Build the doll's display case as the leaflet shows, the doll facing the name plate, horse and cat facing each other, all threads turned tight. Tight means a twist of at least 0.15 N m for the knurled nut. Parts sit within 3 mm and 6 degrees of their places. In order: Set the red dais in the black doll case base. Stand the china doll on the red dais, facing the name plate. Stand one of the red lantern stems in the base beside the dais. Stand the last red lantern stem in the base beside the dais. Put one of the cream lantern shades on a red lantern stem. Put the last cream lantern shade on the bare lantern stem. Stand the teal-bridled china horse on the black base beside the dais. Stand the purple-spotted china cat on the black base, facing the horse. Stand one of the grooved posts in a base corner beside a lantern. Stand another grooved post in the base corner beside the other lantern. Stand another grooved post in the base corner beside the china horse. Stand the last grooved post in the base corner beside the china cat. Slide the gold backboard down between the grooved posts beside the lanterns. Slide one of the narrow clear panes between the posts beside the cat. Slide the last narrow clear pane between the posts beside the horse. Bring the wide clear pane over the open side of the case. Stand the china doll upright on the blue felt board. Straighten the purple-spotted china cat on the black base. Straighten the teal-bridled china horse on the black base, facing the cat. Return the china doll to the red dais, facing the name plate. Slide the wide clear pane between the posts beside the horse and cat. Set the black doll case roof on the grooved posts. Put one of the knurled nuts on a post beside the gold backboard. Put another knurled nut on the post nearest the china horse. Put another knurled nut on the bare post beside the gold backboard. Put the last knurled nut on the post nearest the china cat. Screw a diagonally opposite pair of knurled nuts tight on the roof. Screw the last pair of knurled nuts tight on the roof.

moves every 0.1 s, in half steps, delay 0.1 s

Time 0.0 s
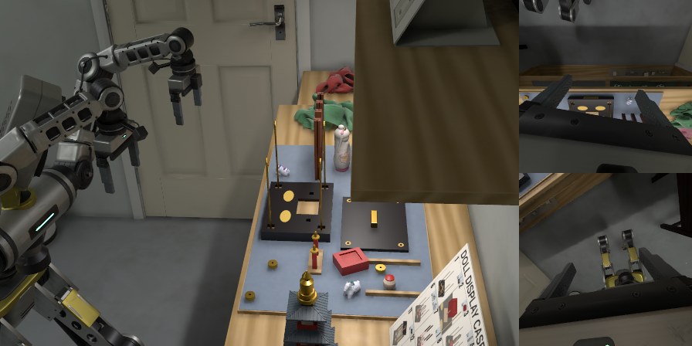C533 R405715589500600500465500406110e347682552 L436722680500600500535500594110e370691698

hold
R500498500 L500498500
R500490500e500490500 L500490500e500490500
R500480500e500478500 L500480500e500478500
R500470500e500468500 L500470500e500468500
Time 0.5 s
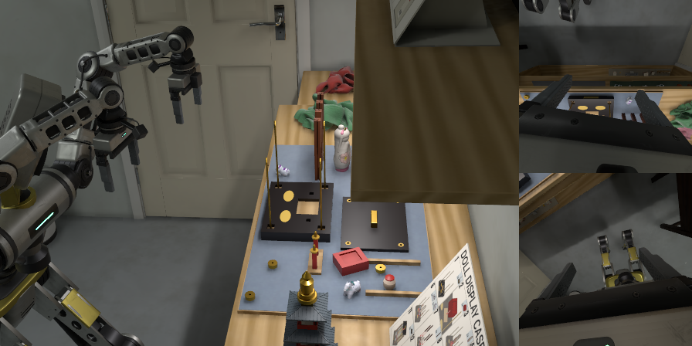C533 R405712588500600500465500406110e347680552 L436720680500600500535500594110e370689698

R500462500e500462500 L500462500e500462500
R500454500e502460502 L500454500e502458498
R500450500e502460504 L500450500e501458496
R500452500e502462504 L500452500e502458498
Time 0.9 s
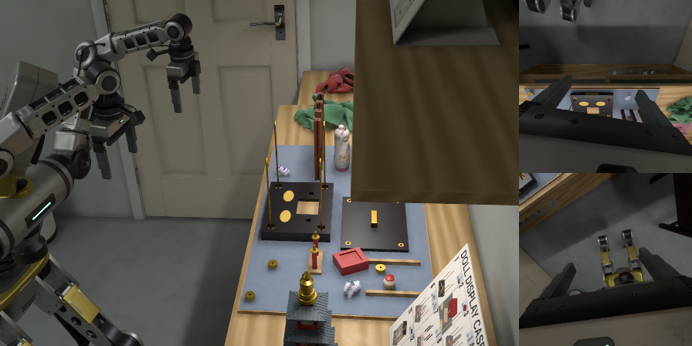C533 R405703588500600500465500406110e348673552 L436711680500600500535500594110e371682698

R500458500e500460500 L500458500e500460498
R500464500e500460498 L500464500e498460502
R500462500e500460498 L500462500e500460502
R500460500e500460500 L500460500e500460500
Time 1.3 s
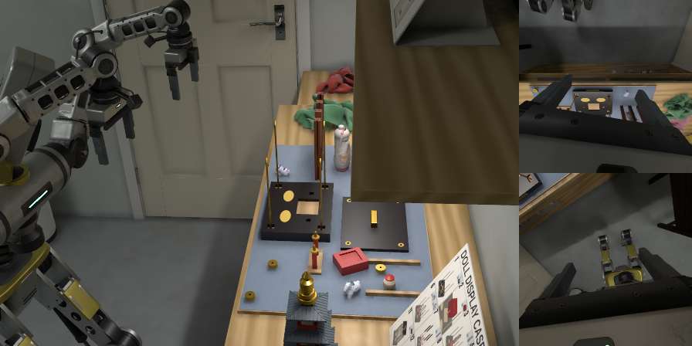C533 R405694588500600500465500406110e348664552 L436702680500600500535500594110e371673697

R500462500e500460500 L500462500e500460500
R500460500e500460500 L500460500e500460500
R500460500e500460500 L500460500e500460502
R500460500e500460500 L500460500e500460500
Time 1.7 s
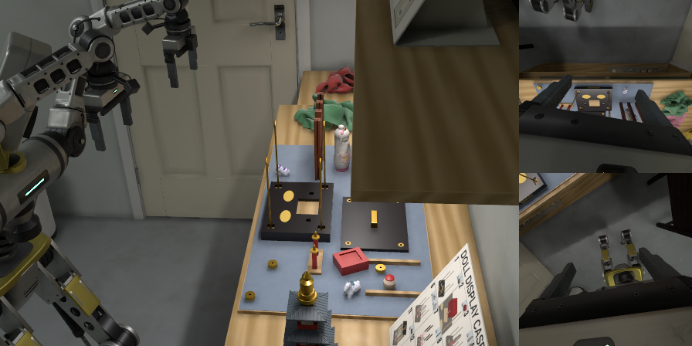C533 R405685588500600500465500406110e348656552 L436692680500600500535500594110e371664697

R500460500e500460500 L500460500e500460500
R500462500e500460500 L500462500e500460500
R500462500e500460500 L500462500e500460500
R500460500e500460500 L500460500e500460500
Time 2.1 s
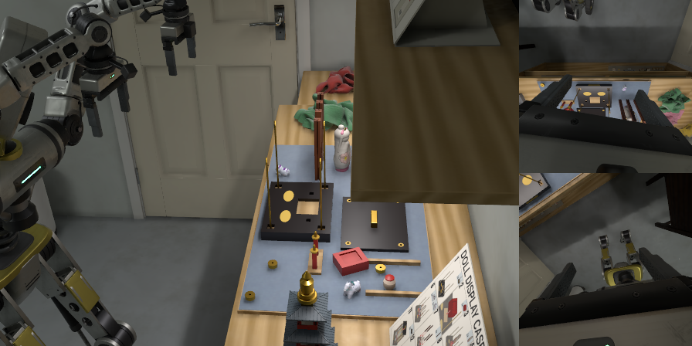C533 R405676589500600500465500406110e348647552 L436684680500600500535500594110e371655697

R500458500e500460500 L500458500e500460500
R500458500e500460500 L500460500e500460500
R500462500e500460500 L500462500e500460500
R500464500e500460500 L500462500e500462500
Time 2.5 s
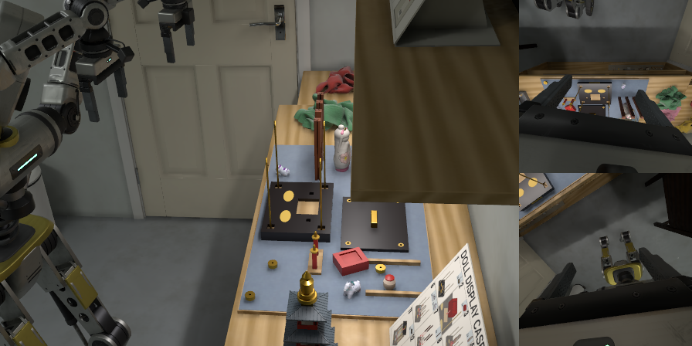C533 R405667588500600500465500406110e348638552 L436675680500600500535500594110e371646697

R500462500e500460500 L500460500e500462500
R500464500e500460498 L500464500e500462502
R500472500e498458496 L500474500e499464506
R500482500e498470496 L500484500e499474504
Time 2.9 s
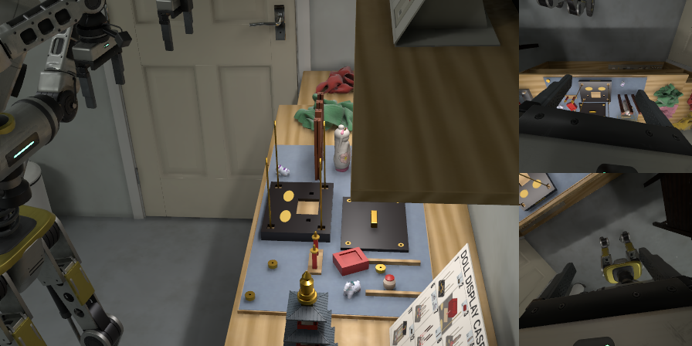C533 R405659588500600500465500406110e348626552 L436666680500600500535500594110e371636698

R500492500 L500492500
hold
hold
hold
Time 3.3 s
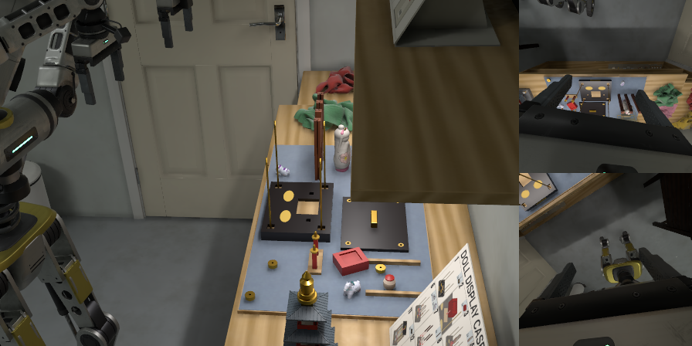C533 R405658588500600500465500406110e347625551 L436665680500600500535500594110e370635698

hold
L498504502
L495514507496500501500
L490528513492500501500
L486542516490502501500e488536546
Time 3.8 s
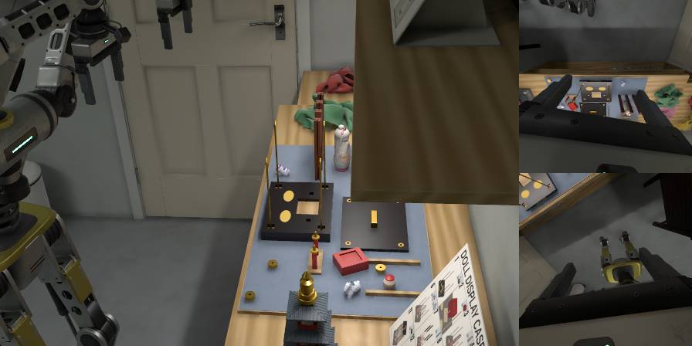C533 R405658588500600500465500406110e347625552 L435667681500600498535502594110e370635699

L483556510488506500500e489552556
L480568499484510500500e489566560
L478576485482512498500e493576559
L480578468481518496500e501586556
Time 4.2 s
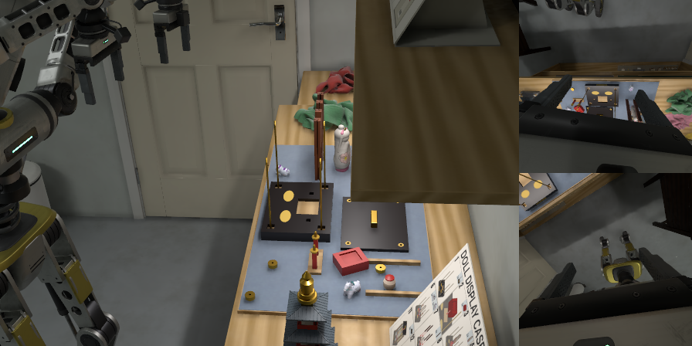C533 R405658588500600500465500406110e347625552 L430683681500599485541513590110e367651714

L479574448483522494500e512590547
L480566434483526492500e521590536
L478554424483528490500e527586525
L478540422485528490500e532576514
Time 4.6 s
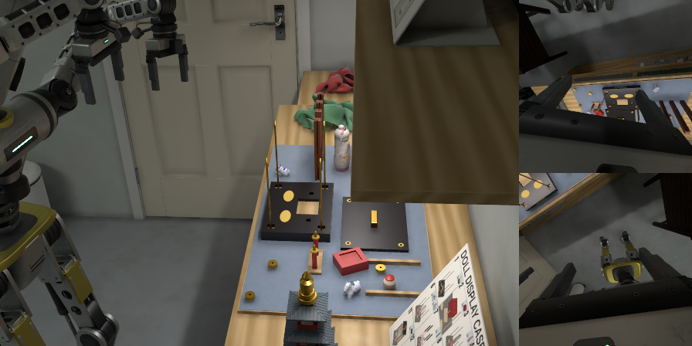C533 R405658588500600500465500406110e347625551 L426697670501596474557521580110e369666722

L479530430489524489500e531562506
L481520442491520489500e528550500
L484512456493516491500e520534499
L491506475495510495500e514516496
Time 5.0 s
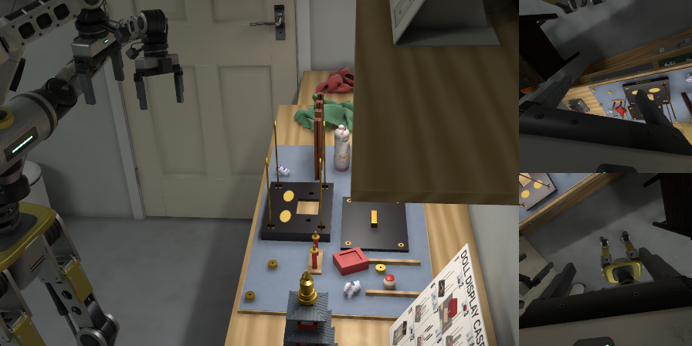C533 R405658588500600500465500406110e347625552 L422703655504594466571521567110e376681723

L497502490e504506499
Le500500500
hold
hold
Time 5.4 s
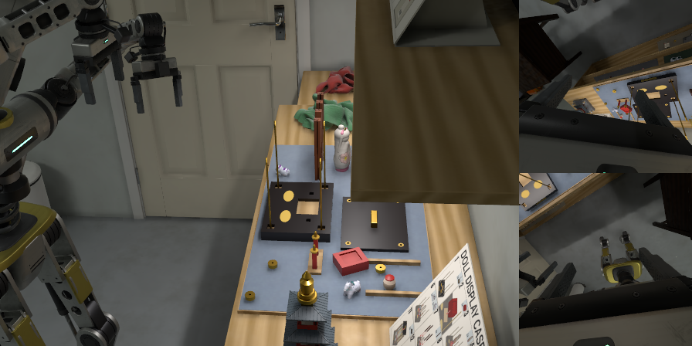C533 R405658588500600500465500406110e347625552 L421703653504593464574521564110e377683723

R498508488 L499502490504498501500
R495518476e495498464 L499504478506496501500e594598462
R496522472500498498500e494498456 L503508473506494499500e579572458
R494522470 L498504472508496499500e560538462
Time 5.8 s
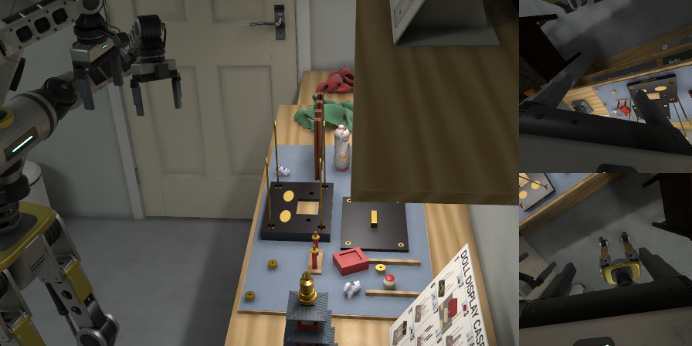C533 R405660585500600500465500406110e347625548 L421704650505594467572520566110e388694719

R490534455500498498500e491502441 L496508456514492500500e572522447
R490550433498496496500e483504415 L498514436520490499500e586504431
R488562417498496496500e484514403 L500516421522488499500e578480428
R486564417499496496500e482522406 L496514422522488497500e568464429
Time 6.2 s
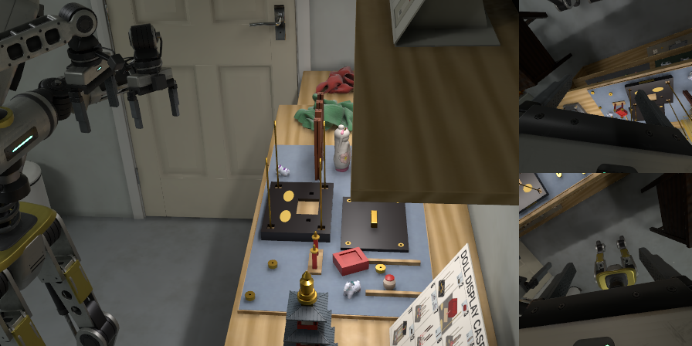C533 R403669573503600499468500405110e344625534 L421706639507597479568511573110e404699707

R484562421499496496500 L496512436518490498500e553462437
R484562419498496496500e479534416 L496510450514492500500e538468447
R486562419498498496500e481540416 L498506470508496501500e522482467
R488562419499498496500e473538427 L500502488
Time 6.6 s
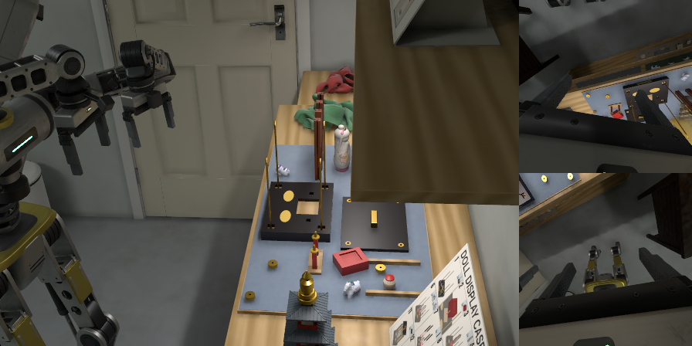C533 R399685553506600498470500405110e338633510 L420709625509599493562500578110e417691691

R486562421498496496500e466536438
R484562421498496496500e466540440
R486562419498496496500e469556433
R488562419499496496500e470562435
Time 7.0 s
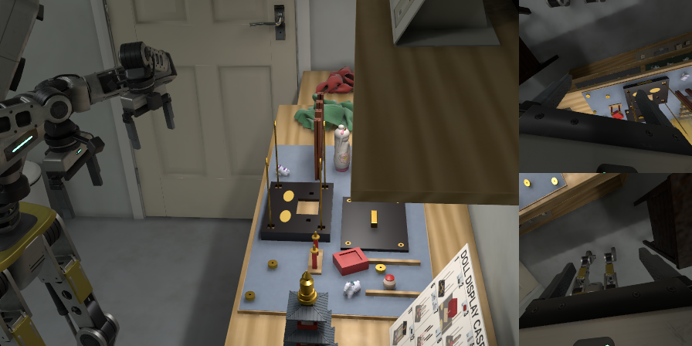C533 R396698537509600497473500404110e333640499 L420709625509599493562500578110e417691691

R489552431
R489540447498498498500
R494524469
hold
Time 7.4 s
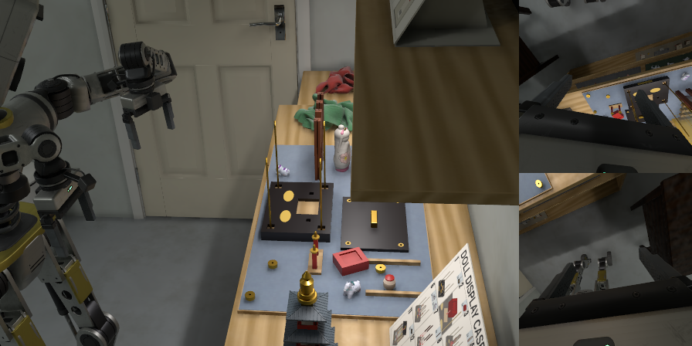C533 R393708523511599497475500403110e326651488 L420709625509599493562500578110e417691691

hold
hold
hold
R500500500
B500500504
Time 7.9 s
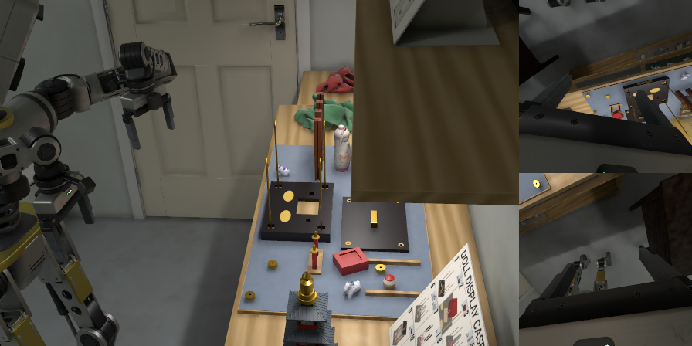C533 R394709523511599497475500403110e326652487 L420709625509599493563500578110e417691691

B501500511
B502500520
B503500529
B504500538
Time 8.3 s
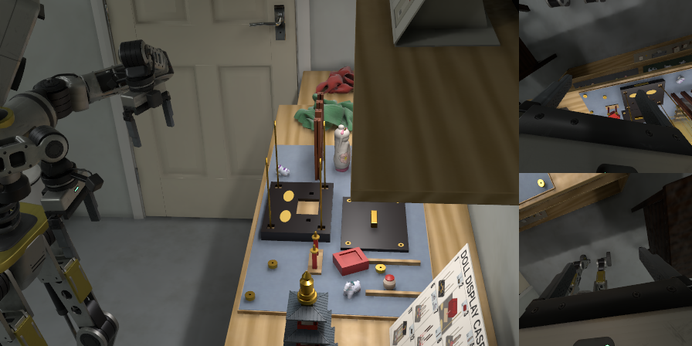C533 R398709526512599497479500402110e330652487 L419709629509599493559500581110e415691694

L500500502500498500500 B505500546
R502500502 B505500553
B506501559
B506501565
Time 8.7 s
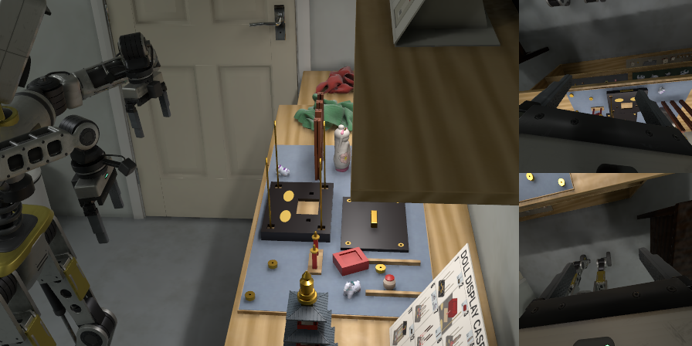C533 R411709538512599499494500400110e348652489 L417709643510599495546500589110e403691706

B507500570
L498500500 B507500574
R500500500 L498500500 B507501577
B508501579
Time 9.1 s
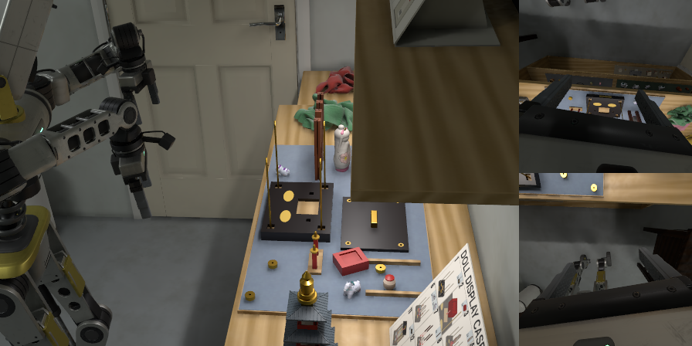C533 R427709558512599502516500401110e376652497 L409709662511599497525500597110e383691720

B508500579
B508500579
B507501578
B507501575
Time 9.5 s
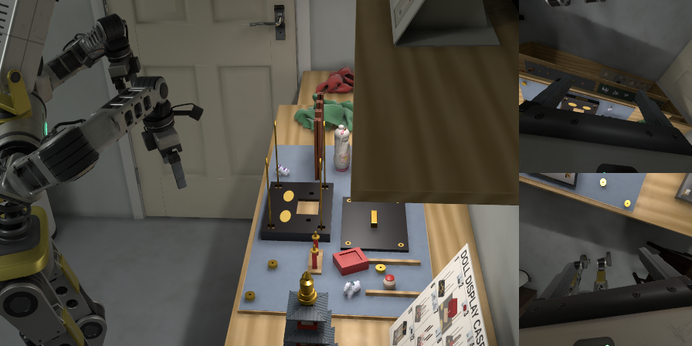C533 R439709585511599504540500408110e404652512 L396709681512599500500500600110e357691731

B507501571
B507500567
B506500562
B505500556
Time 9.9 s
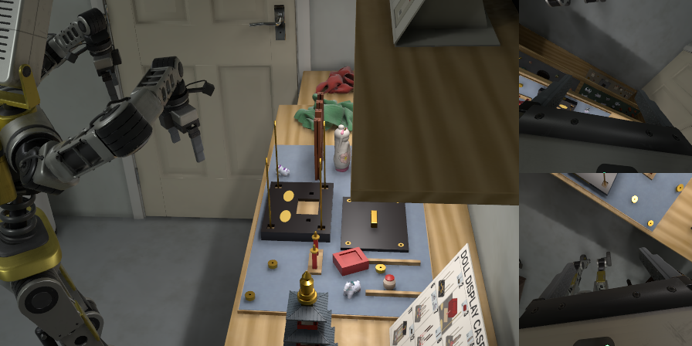C533 R443709610510599507559500419110e426652532 L381709695511599503479500598110e331691735

L500500500 B505500549
B504500541
R502500498 B503500533
B502500524
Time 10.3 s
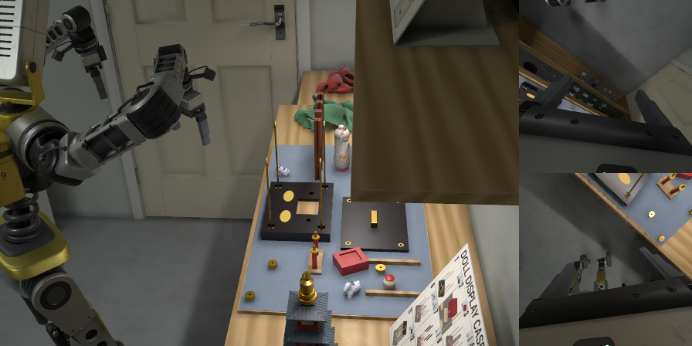C533 R443709627509599508570500428110e438652549 L370709702511599504465500594110e313691734

L502500498 B502500515
R500500498 B501500507
B507500501
B518500499
